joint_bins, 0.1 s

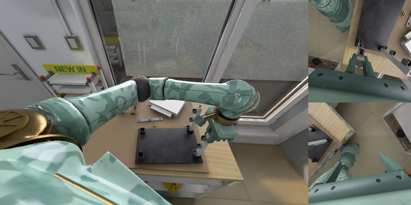R joints 136 68 -110 126 156 -120 98, 324 -297 411, 0 0 -100, 0 -100 0, 110. L joints 74 10 -76 97 119 -128 -106, 400 -8 234, 0 0 -100, 82 58 0, 20. Torso joints 450. Base. Head 34 45. Camera 100 46 640, 58 40 -71, 57 -82 0

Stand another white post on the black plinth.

128 128 128 128 128 128 128 255 128 128 128 128 128 128 128 92 128 128 128 128 128 128
